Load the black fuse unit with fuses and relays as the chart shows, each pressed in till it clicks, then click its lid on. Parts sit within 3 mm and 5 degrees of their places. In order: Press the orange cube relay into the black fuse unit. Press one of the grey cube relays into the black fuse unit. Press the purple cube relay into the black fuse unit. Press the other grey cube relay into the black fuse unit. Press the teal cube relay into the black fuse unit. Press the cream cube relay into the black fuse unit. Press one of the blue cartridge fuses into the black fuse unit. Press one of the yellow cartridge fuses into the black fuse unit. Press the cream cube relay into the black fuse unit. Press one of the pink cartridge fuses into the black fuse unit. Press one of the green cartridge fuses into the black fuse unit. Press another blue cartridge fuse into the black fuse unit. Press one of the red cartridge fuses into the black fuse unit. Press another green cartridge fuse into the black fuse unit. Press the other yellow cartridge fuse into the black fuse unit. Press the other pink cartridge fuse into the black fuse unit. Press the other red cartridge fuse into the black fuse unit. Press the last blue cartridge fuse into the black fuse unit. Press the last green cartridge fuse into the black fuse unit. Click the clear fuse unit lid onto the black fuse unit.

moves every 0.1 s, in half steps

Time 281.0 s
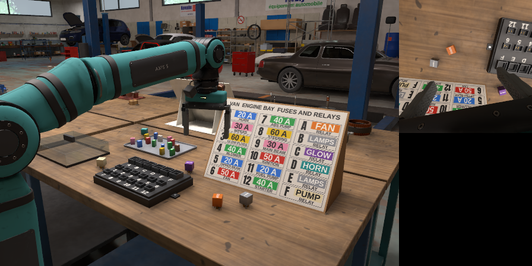C516 R506568476500600500404500529110

R498498499500500500460
R501510494500498500460
R506530487500496500460
R513562477500494500460
R522592468500490500471
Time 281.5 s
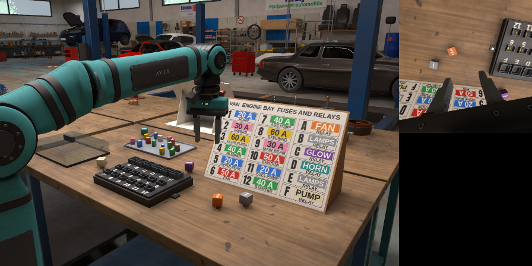C516 R507574474500600500404500527040

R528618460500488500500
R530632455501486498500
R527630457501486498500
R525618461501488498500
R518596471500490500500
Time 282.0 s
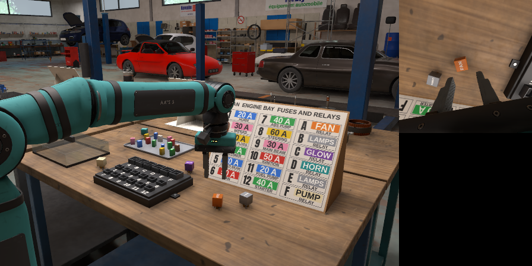C516 R513598467500600500402500518040

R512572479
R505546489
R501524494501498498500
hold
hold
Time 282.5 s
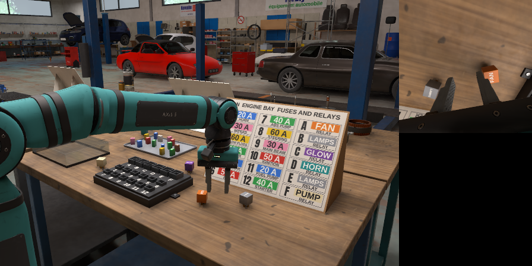C516 R514606465500600500401500516040

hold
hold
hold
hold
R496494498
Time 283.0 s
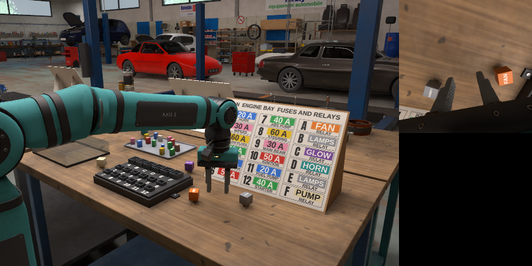C516 R514606465500600500401500516040

hold
hold
hold
R494498499
R476494509
R452488522500498500500
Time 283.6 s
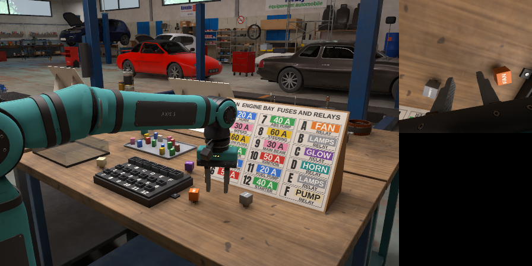C516 R513606465500600500401500516040

R420484538500496500500
R403484547500494500500
R412496542
R435510529
R464514516
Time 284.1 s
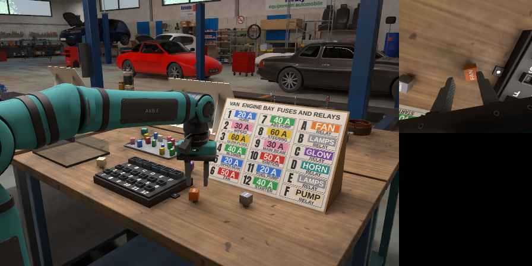C516 R498605473501600500401501513040

hold
hold
hold
hold
R501514498
R501530498
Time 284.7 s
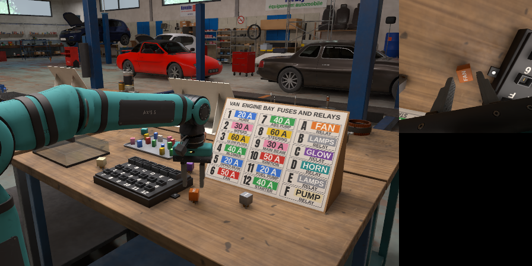C516 R496606474500600500401500513040

R501540498
R500538500
R498524499
R498514499
hold
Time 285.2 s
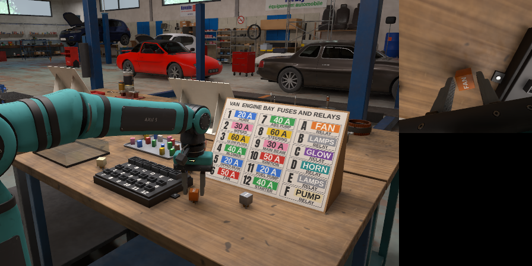C516 R496613474500600500401500513040

R499500497500498500460
hold
hold
hold
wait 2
R497472501
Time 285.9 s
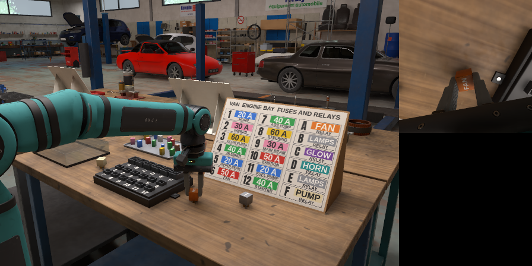C516 R497613474500600500401500512027

R493446506500502500500
R473418525500508500500
R448406549500514500500
R422414576500520500500
R405432594500526500500
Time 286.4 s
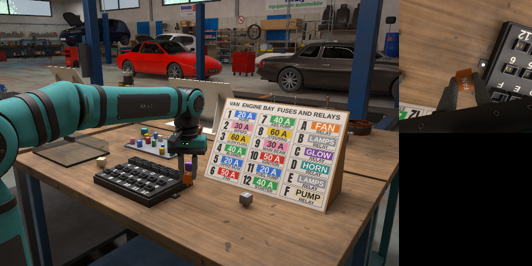C516 R490600480501600500402501518027

R393454606501528503500
R386470612501530503500
R382480615501532503500
R381486617502532501500
R380488618502532501500
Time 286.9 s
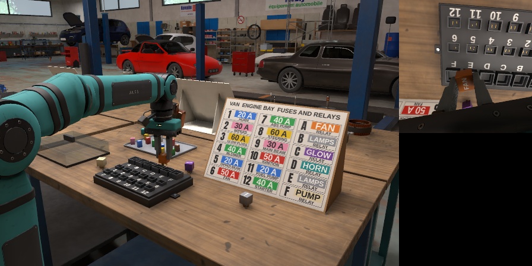C516 R469593502500600500407501538027

R381490617502532501500
R383494617502532501500
R385500614502530501500
R397510602501526503500
R414518584499522502500
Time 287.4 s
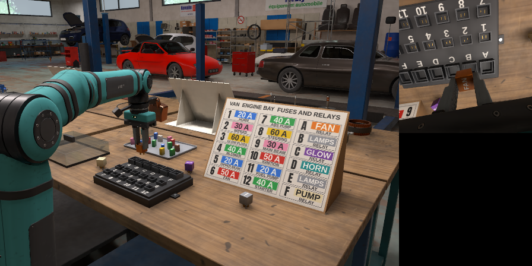C516 R447593525501600500417501556027

R443528555499516502500
R469530529
R486522511502504501500
hold
R500502500
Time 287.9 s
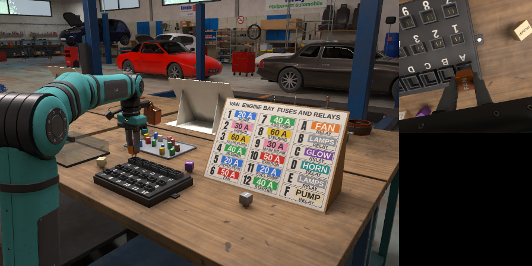C516 R439598532500600500421500562027

R501500498
hold
hold
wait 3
R504498497
hold
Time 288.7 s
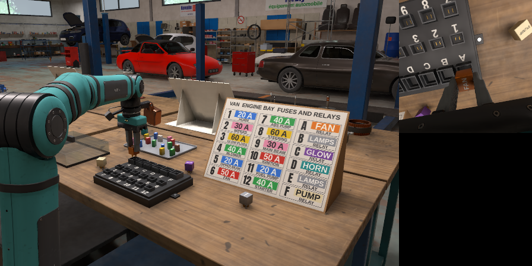C516 R440598532500600500421500562027

hold
hold
R499496497
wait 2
R500504500
R500510500
R500520500
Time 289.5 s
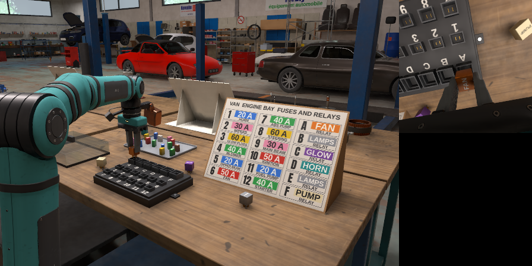C516 R440599532500600500421500562027

R499526497
R499530497
R501530498
R501526498
R501524498
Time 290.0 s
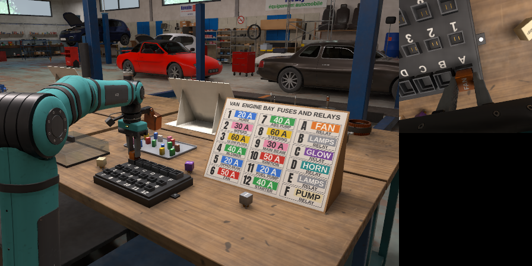C516 R440603532500600501421500562027

R501522498498500499500
R501518498
R499502497
R499494497
R499492497
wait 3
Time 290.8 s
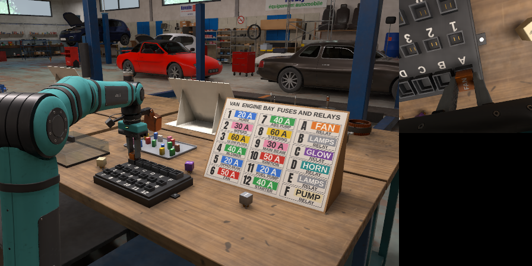C516 R440604532501600500421501562027

R499494497500500500510
R499496497500500500509
hold
hold
R501498498
